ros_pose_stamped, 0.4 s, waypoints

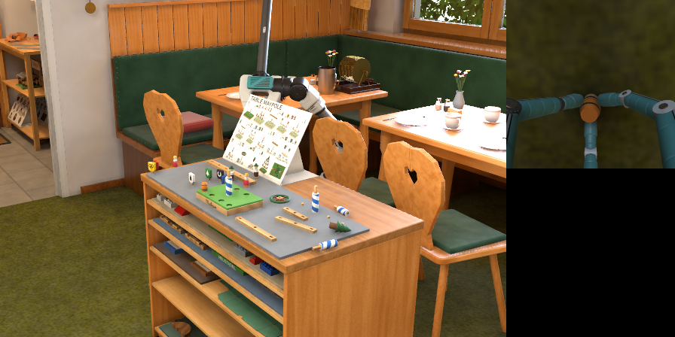R 332 -302 26, 0 0 -100, -98 -17 0, 20, tips 0 -16 198, 13 8 199, -15 9 199. Base. Camera -3251 -504 1628, 93 15 -32, 16 -99 0
pose: {position: {x: 0.3315, y: -0.3017, z: 0.0260}, orientation: {x: -0.766, y: 0.642, z: -0.001, w: 0.002}}
gripper: {position: 0.0196}
thumb: {thumb_x: 0.0000, thumb_y: -0.0160, thumb_z: 0.1984}
index: {index_x: 0.0133, index_y: 0.0078, index_z: 0.1994}
middle: {middle_x: -0.0148, middle_y: 0.0087, middle_z: 0.1995}
base: {forward: 0.0000, left: 0.0000, turn_left: 0.000}

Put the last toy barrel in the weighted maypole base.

pose: {position: {x: 0.3320, y: -0.3019, z: 0.0324}, orientation: {x: -0.766, y: 0.642, z: -0.001, w: 0.002}}
gripper: {position: 0.0046}
thumb: {thumb_x: 0.0000, thumb_y: -0.0051, thumb_z: 0.1948}
index: {index_x: -0.0030, index_y: -0.0008, index_z: 0.1930}
middle: {middle_x: 0.0014, middle_y: -0.0002, middle_z: 0.1930}
base: {forward: 0.0001, left: -0.0001, turn_left: 0.000}
